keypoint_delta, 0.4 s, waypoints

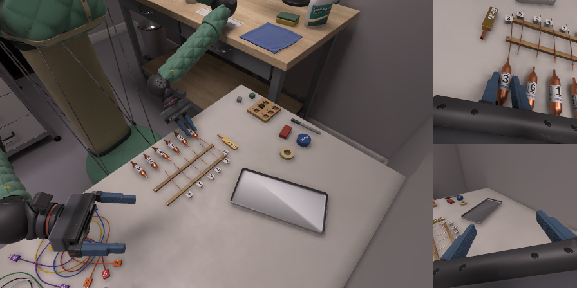R -202 489 189, 98 21 5, 11 -25 -96, 110. L -115 699 636, 55 68 -49, -66 0 -75, 22. Camera 717, -2 78 63, 100 2 0

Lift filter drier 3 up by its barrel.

R503500504497501502501498504 L501490499514501517487500486
